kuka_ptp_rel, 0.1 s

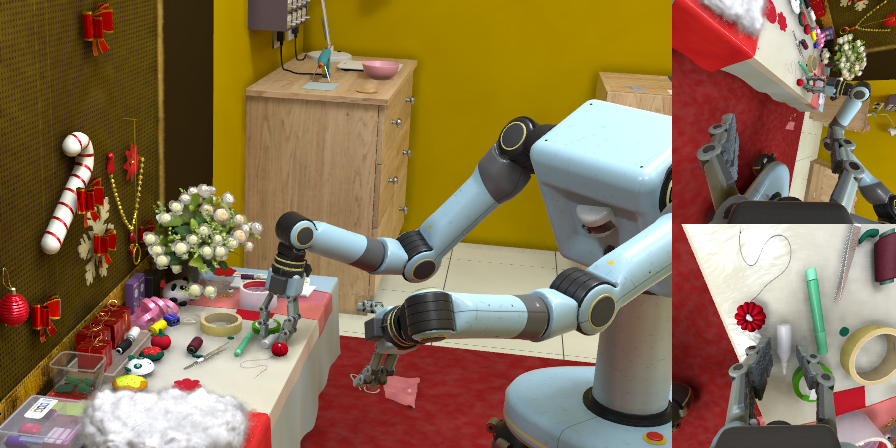R joints 56 23 84 21 -102 -36, 663 -405 16, 19 -2 -98, 54 -83 12, 33. L joints 90 -4 40 55 -100 -4, 749 12 176, -10 -82 -56, -27 -52 81, 104. Torso joints 10. Camera 1718 1274 883, -56 -78 -30, -82 57 4

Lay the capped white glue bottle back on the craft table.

R: PTP_REL {A1 0.54, A2 0.34, A3 1.62, A4 0.39, A5 -1.84, A6 0.56}
R: GRIP(72.2)
